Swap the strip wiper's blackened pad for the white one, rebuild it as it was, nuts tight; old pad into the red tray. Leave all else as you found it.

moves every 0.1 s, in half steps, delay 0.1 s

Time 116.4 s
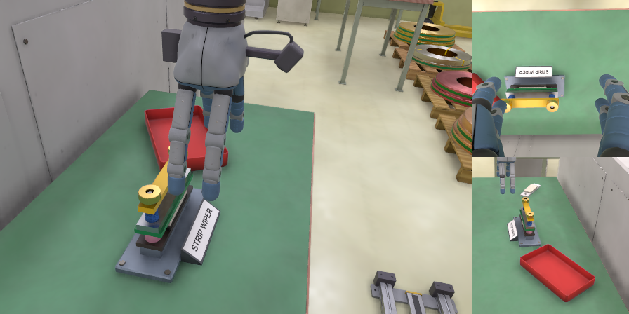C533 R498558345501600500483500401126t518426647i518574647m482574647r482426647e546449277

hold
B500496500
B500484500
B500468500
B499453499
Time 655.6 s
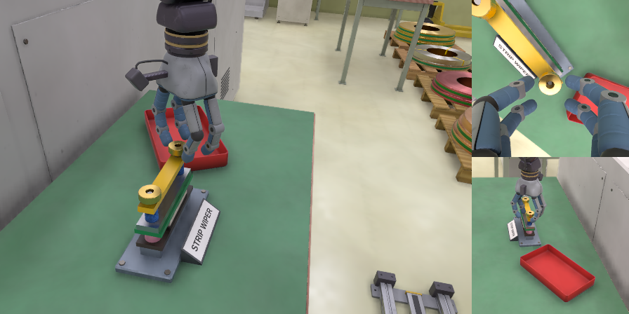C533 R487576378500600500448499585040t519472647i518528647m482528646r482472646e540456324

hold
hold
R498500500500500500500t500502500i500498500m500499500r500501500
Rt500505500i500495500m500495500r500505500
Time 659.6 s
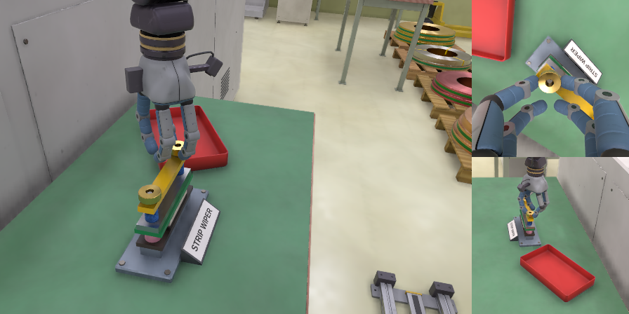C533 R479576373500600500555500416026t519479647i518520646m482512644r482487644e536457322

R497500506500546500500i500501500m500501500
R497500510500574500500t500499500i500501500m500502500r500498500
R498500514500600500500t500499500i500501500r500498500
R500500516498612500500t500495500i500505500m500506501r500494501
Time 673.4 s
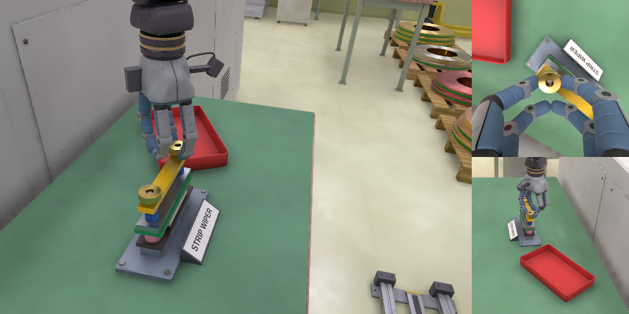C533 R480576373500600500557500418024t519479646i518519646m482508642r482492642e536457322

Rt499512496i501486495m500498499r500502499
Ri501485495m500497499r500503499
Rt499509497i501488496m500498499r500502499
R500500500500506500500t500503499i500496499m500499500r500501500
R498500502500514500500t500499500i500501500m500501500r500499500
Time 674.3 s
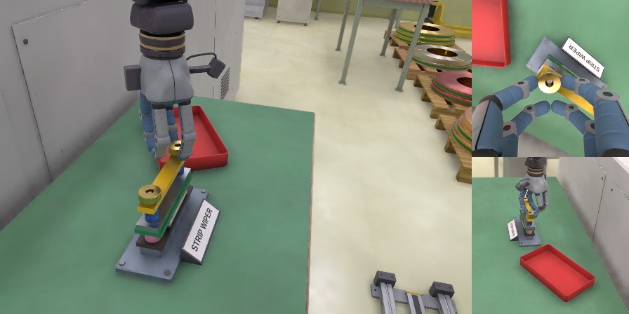C533 R479576374500600500536500407028t519477647i518522647m482509642r482491642e535457323

R500500518500612500500t500493500i500506500m500512502r500488502
R502500518500616500500m500515503r500485503
R506500515498616500500t500497500m500514503r500486503
R510500515498616500500i500502500m500509502
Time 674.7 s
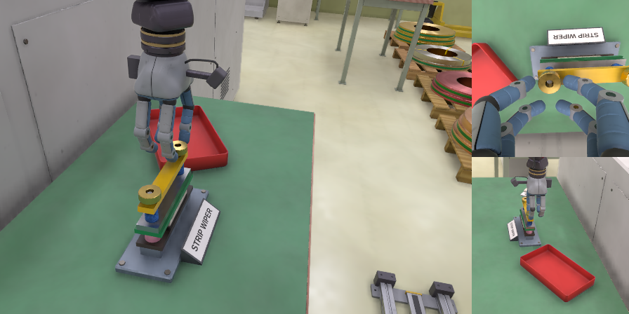C533 R479576378500600500460500408040t519471647i518527647m482520645r482480644e535458325

R514500513498616498500t500501500m500505502r500495502
R515502510500616498500m500503501r500497501
R515502506500616500500
R516500502500616500500m500501500
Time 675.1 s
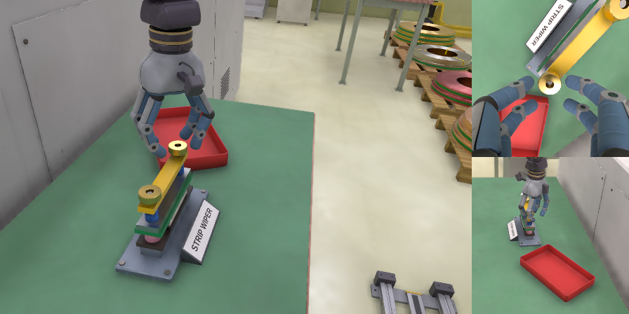C533 R482576380500600500406500466040t519471647i518528647m482527647r482473647e537458326

R518500500498616500500
R518500498498616500500
R515500494500616500500
R513500488500616500500
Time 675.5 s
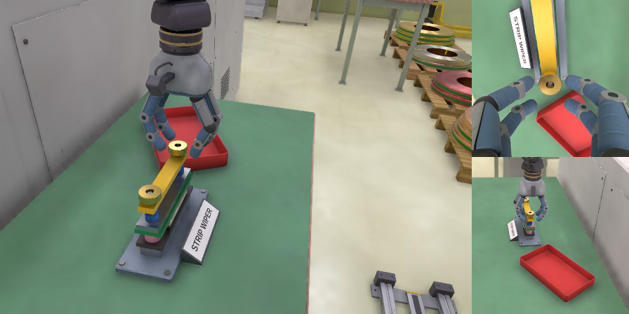C533 R485576380500600500411500545040t519471647i518528647m482528647r482472647e539457325

R511500487498616500500
R510500485498616500500
R506500483498616498500
R502500482500616498500
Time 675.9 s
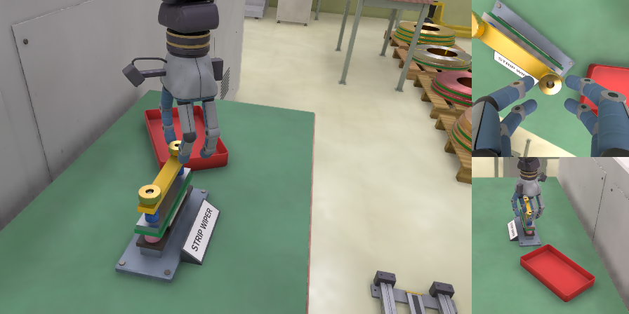C533 R488576377500600500471500596040t519471647i518528647m482528647r482472647e540455323

R498500482500616500500
R496500482500616500500
R492500485498616500500
R488500487498616500500
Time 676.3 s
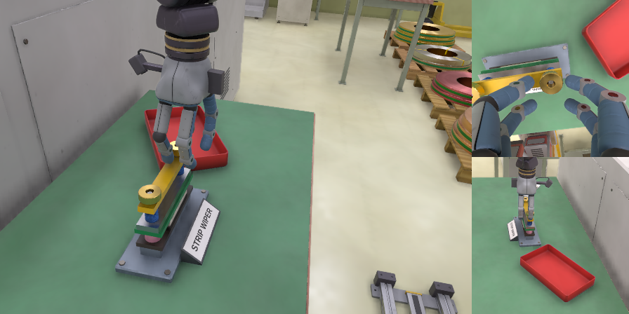C533 R487576373500600500550500587040t519471647i518528647m482528647r482472647e540455321

R487500489500616500500
R485500492500616500500
R483500496498616500500
R482500498498616500500
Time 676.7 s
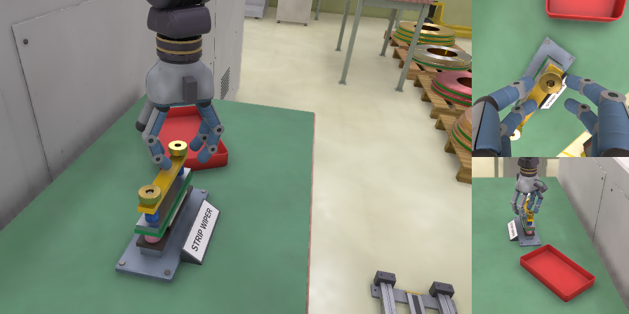C533 R484576371500600500597500523040t519471647i518528647m482528647r482472647e539455321

R482502502498616500500
R484500504500608500500
R491500505500570500500
R496500500500528500500
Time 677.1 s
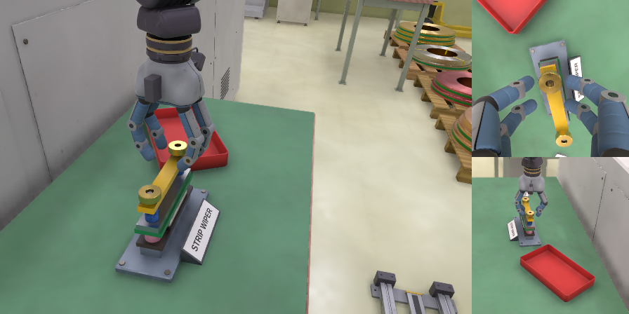C533 R481576372500600500586501449040t519471647i518528647m482528647r482472647e537456321

hold
R500500500
R500500500500500500500t500502500i500498500m500498500r500502500
Rt500505500i500495500m500495500r500505500
Rt500505500
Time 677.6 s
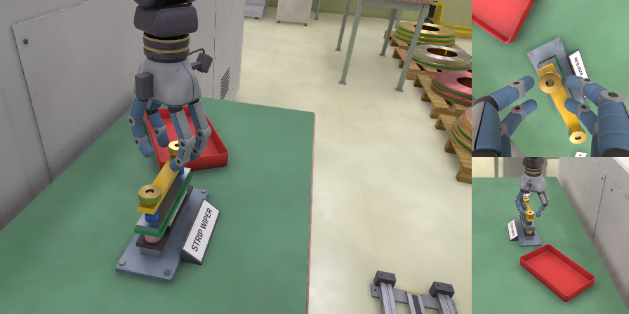C533 R481576372500600500583501445039t519472647i518527647m482527647r482473647e537456321

Rt500505500i500495500m500495500r500505500
Rt500505500i500495500m500495500r500505500
Rt500505500i500495500m500495500r500505500
Rt500504499i500494499m500495499r500505499
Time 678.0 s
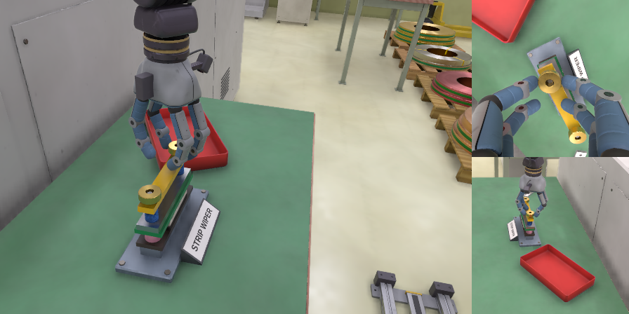C533 R481576372499600500583501445027t519478647i518522647m482521647r482479647e537456321

Rt500508497i500489496m500490496r500510496
Rt500511495i500483493m500486494r500514494
hold
Rt500513496i500482494m500491497r500509497
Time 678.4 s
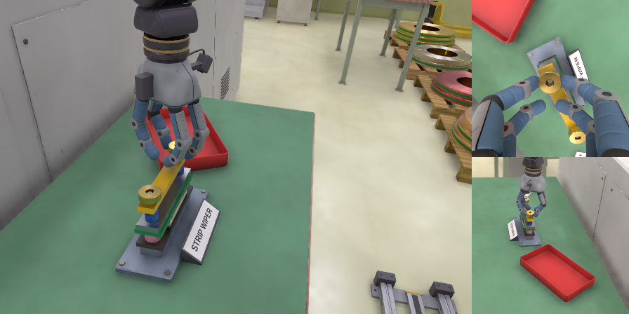C533 R481577372500600500583501445024t519479646i518520646m482510642r482491642e537456321

R502498500500490500500i500483494m500496499r500504499
R502498500500478500500
R506500497500458500500
R510500497500440500500t500511496i500484495m500499500r500501500
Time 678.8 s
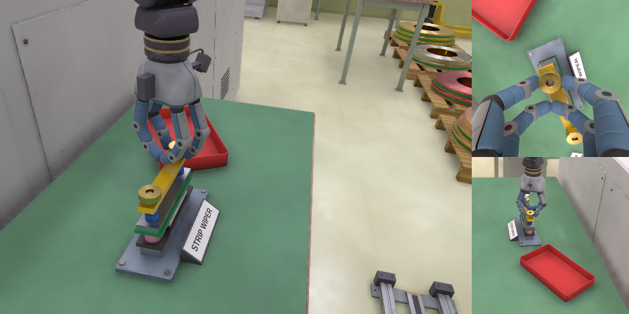C533 R481576372499600500587500451024t519480647i518520646m482507642r482493642e537456321

R514498498502414500500t499509497i500486496m500501501r500499501
R516500498502394500500t499508497i500488496m500502501r500498501
R516500500502384500500t499507497i500488496m500503501r500497501
R517500504500382500500t499507498i500490497m500503501r500497501
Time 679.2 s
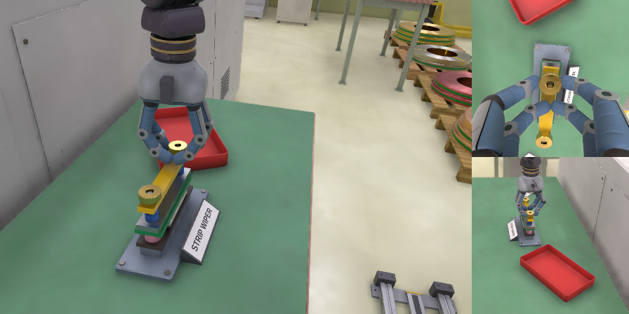C533 R484576371500600500599500514024t519480647i518520647m482508643r482492643e539455321

R515498510500380500500t499505499i500491498m500504502r500496502
R512498515502380500500t499507498i500487496m500499500r500500501
R510500515502380500500t500508497i500485495m500497499r500503499
R508500515500382500500i500487496m500498499r500502499
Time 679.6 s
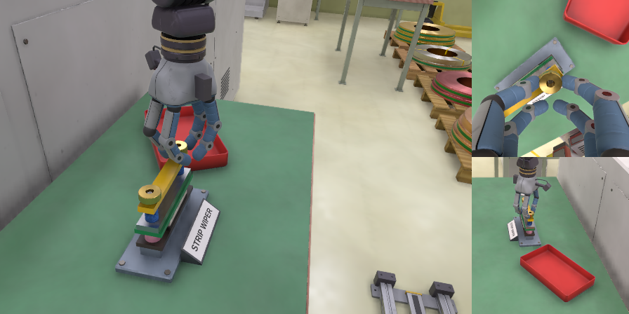C533 R487576373500600500556500583025t519480647i518521647m482510644r482489644e540455322

R504500518500382500500t500505498i500491497m500503500r500498500
R500500518500382502500t499504499i500493498m500505502r500495502
R498500516500380500500i500492497r500496501
R496500517502380500500t499506498i501490497m500500501r500499500
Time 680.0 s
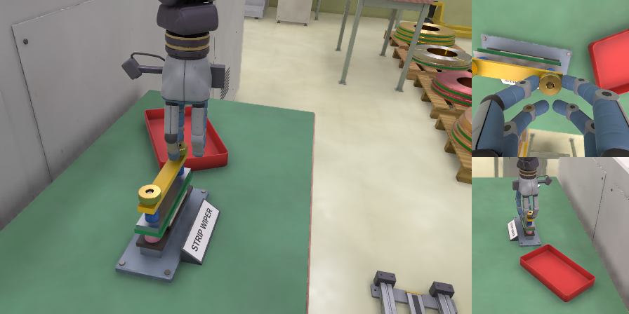C533 R488576377500600500478500598025t519480647i518521647m482512644r482488644e540456324

R489500513502380500500t500505499i501492498m500501501r500498501
R487500514500382500500m500501500r500499500
R485500508500382500500
R483500506502382502500t499505498i501491497m500500499r500501499
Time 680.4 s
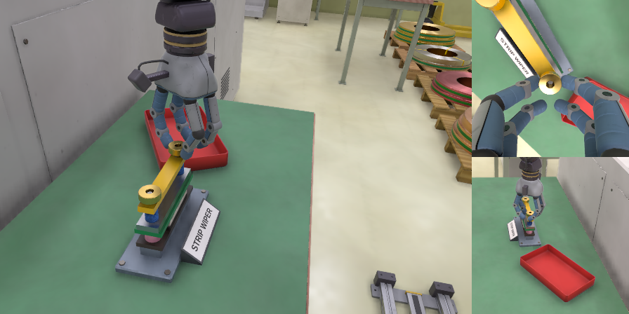C533 R485576379500600500413500550025t519479647i518520647m482513645r482487645e538457325

R482500502502380502500t499506498
R482500500500380500500t499504498i501494498m500501500r500498500
R484498498502382500500t499506498i501493498m500499500r500500501
R483500492502382500500i501493498
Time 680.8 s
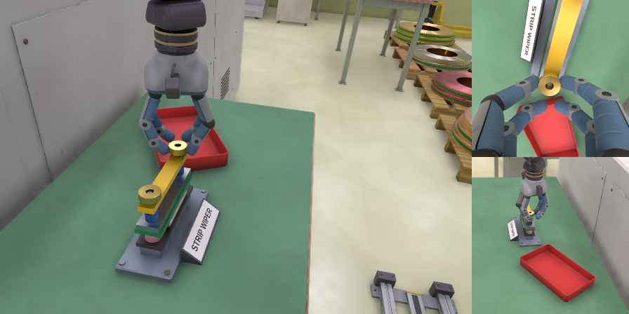C533 R482576380500600500402500479025t519479647i518520646m482513644r482487644e537458326

R485498490502382502500t500507498i501491498r500502500
R486500487500382500500t500509497i501490497m500497499r500504498
R492500483500382500500t500507498i501492498m500499500r500501499
R494500483502380500500t499508497i501491497r500501499
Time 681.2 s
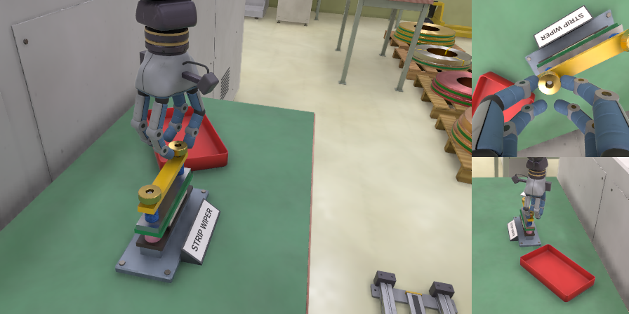C533 R480576378500600500449500414025t519479647i518520647m482512644r482488644e535458325

R500500482502380500500t499507498i501493498m500502500r500498501
R500500482500386500500t499508498i501491497m500500499r500500501
R502500486500404500500t499506498i501493498m500501500r500499501
R505500489500428502500i501493498
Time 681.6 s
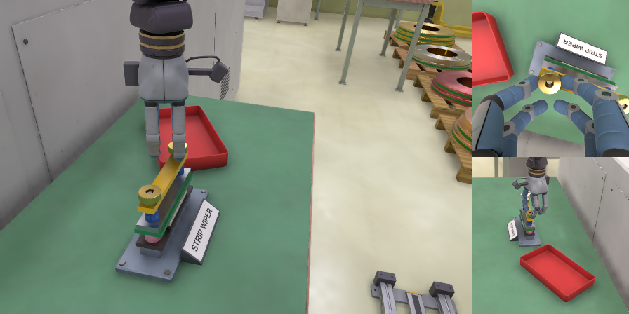C533 R479576375500600500528500404025t519479647i518520647m482512644r482488644e535457323

R503500494500460500500i501492498
R502500498500486500500i501493498
Rt500508498i501492498m500499500
Rt500509498i501490497m500498500r500502499
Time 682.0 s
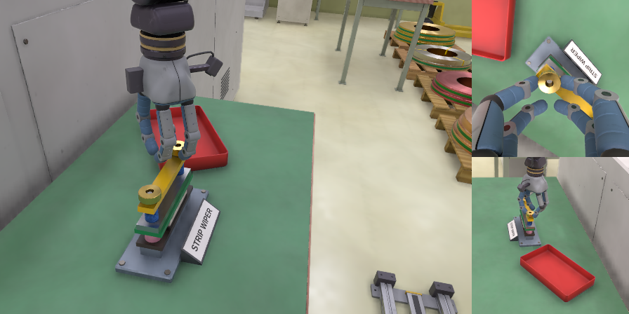C533 R480576373500600500558500419025t518479647i518520647m482512644r482488645e536457322

Rt500507498i501492497m500498499
R500500500500506500500t500502499i500497499m500500499r500501500
R498500502500514500500t500499500i500501500m500502500r500499501
R496500504500528500500r500498501
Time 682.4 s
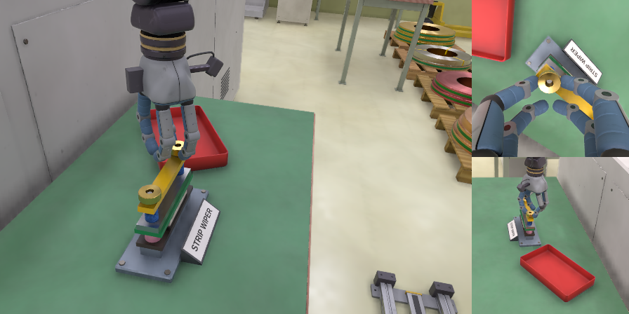C533 R480576373500600500556500417026t519478647i518520647m482511643r482489644e536457322

R497500506500544500500t500499500i500501500m500503501r500497500
R497500510498572500500t500499500i500501500r500497500
R498500514498598500500t500497500i500503500m500504501r500496500
R500500516498612500500t500493499i500506500m500510501r500490501
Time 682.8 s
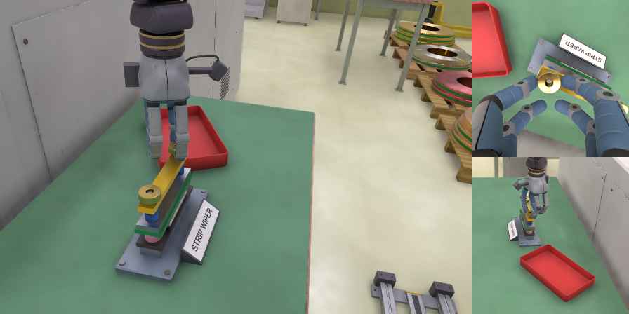C533 R479576375500600500520500402029t519477647i518522647m482514644r482486645e536457323

R502500518500614498500t500494500i500506500m500512502r500488502
R506500517500614498500t500497500m500511502r500489502
R510502515500614500500r500493501
R514500513500614500500t500501500
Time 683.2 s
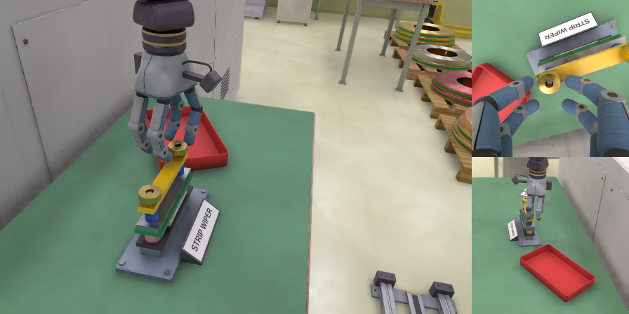C533 R480576379500600500436500423041t519471647i518528647m482526646r482474647e535458325

R513500511498614500500m500502500r500498500
R515500506498614500500
R517500504498614500500
R518500500500614500500
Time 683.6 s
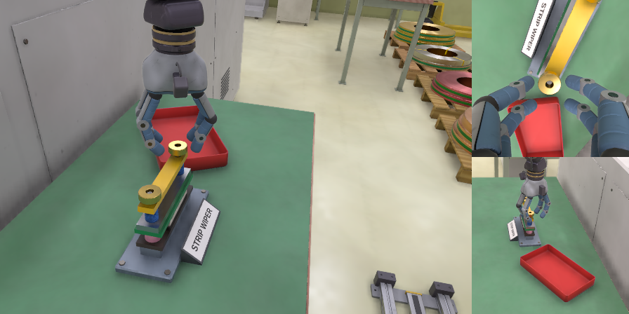C533 R483576380500600500400500493040t519472647i518528647m482528646r482472647e537458326

R518500498500614500500
R515500492500614500500
R513500490498614500500
R511500489498614500500
